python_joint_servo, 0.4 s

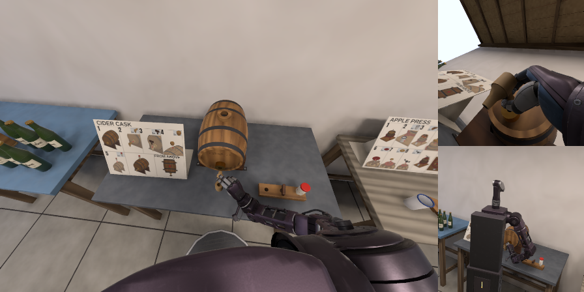R joints 8 34 -70 72 39 71 -19, 376 -58 127, 82 55 -18, 6 22 97, 17, tips 12 23 104, 20 52 105, 5 54 105, -9 36 47, -18 35 43. Torso joints 783. Base. Camera 122 -14 734, 58 -9 -81, -15 -99 0
arm.servo_j([0.147, 0.593, -1.214, 1.264, 0.686, 1.243, -0.339])
arm.gripper.move(0.017)
arm.move_thumb(0.012, 0.023, 0.104)
arm.move_index(0.020, 0.052, 0.105)
arm.move_middle(0.005, 0.054, 0.105)
arm.move_ring(-0.009, 0.036, 0.047)
arm.move_little(-0.018, 0.035, 0.043)
torso.move(0.783)
base.move(0.000, 0.000, 0.000)

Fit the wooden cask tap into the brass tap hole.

arm.servo_j([0.155, 0.570, -1.209, 1.227, 0.679, 1.272, -0.333])
arm.gripper.move(0.002)
arm.move_thumb(0.013, 0.040, 0.098)
arm.move_index(0.019, 0.043, 0.102)
arm.move_middle(0.005, 0.045, 0.101)
